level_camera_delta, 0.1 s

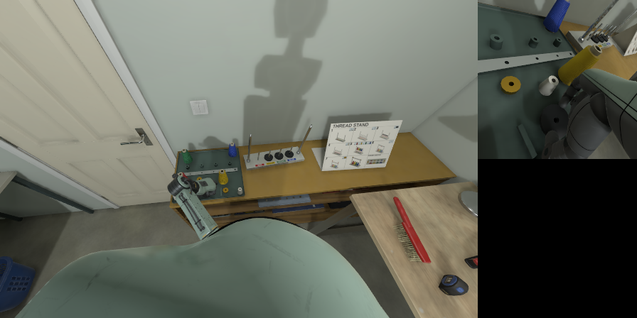R -183 849 383, -7 100 -5, 80 9 59, 30, tips 21 22 134, 22 90 134, 8 53 82, -13 50 73. Base. Head 24 54. Camera 865, 0 81 59, 100 0 0

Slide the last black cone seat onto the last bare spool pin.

R500496500500500500485t500507498i500495499m500500498r500500498 B500500500
